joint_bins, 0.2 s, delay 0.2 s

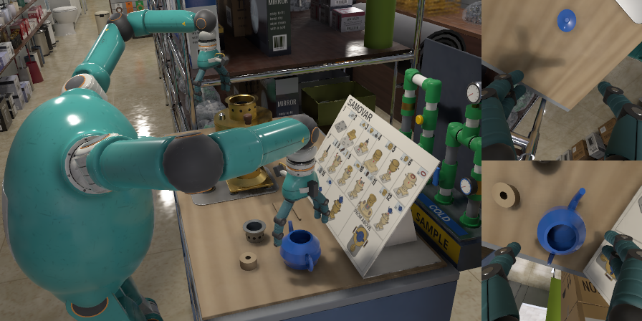R joints 114 95 -107 111 106 -76 17, 405 -382 105, 0 1 -100, 96 28 0, 118, tips 0 -68 145, 12 67 146, -12 67 147. L joints 120 82 -95 101 -66 91 -115, 442 300 212, 0 0 -100, -92 -40 0, 104, tips 0 61 145, 12 -60 146, -12 -60 146. Torso joints 477. Base. Camera -4 -1137 727, 31 83 -46, 92 -38 -7

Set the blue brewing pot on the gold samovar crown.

122 126 126 130 124 134 130 217 128 133 128 128 123 128 128 124 128 128 128 128 128 128 128 128 212 128 128 128 128 128 128 128 128 128 128 128 128 128
